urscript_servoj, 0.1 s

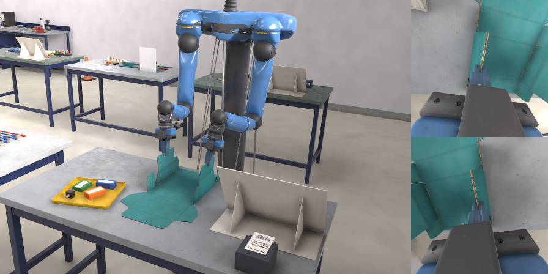R joints -11 3 109 4 -102 13, 477 -120 147, 18 11 -98, 0 -99 -11, 2. L joints -12 4 109 5 -101 14, 477 112 144, 18 -12 -98, 0 -99 12, 2. Torso joints 830. Base. Camera 2029 812 894, -85 -40 -34, -43 90 4
servoj([-0.1949, 0.0605, 1.9103, 0.0772, -1.7718, 0.2289]) # right
rq_move(249) # right
servoj([-0.2121, 0.0615, 1.9008, 0.0799, -1.7603, 0.2475]) # left
rq_move(249) # left
set_torso([0.830])
set_base([0.000, 0.000, 0.0000])

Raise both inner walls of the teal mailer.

servoj([-0.1964, 0.0613, 1.8911, 0.0858, -1.7607, 0.2330]) # right
rq_move(254) # right
servoj([-0.2208, 0.0624, 1.8887, 0.0808, -1.7556, 0.2564]) # left
rq_move(254) # left
set_torso([0.829])
set_base([0.000, 0.000, 0.0001])
